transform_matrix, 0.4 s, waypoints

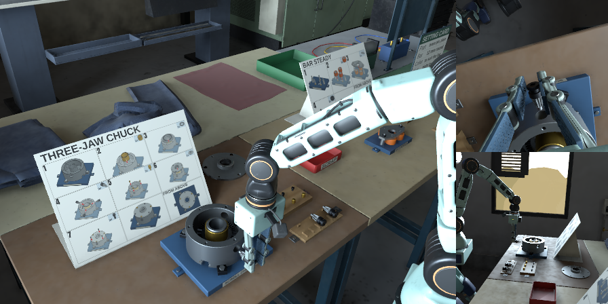R 392 140 88, 0 0 -100, 21 98 0, 21. Camera 68 691 805, 50 -67 -55, -79 -61 3
matrix: -0.978 0.207 -0.002 0.392 0.207 0.978 0.004 0.140 0.003 0.003 -1.000 0.088; gripper: 0.021

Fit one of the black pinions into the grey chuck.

matrix: -0.978 0.207 -0.001 0.420 0.207 0.978 0.003 0.133 0.002 0.003 -1.000 0.089; gripper: 0.008
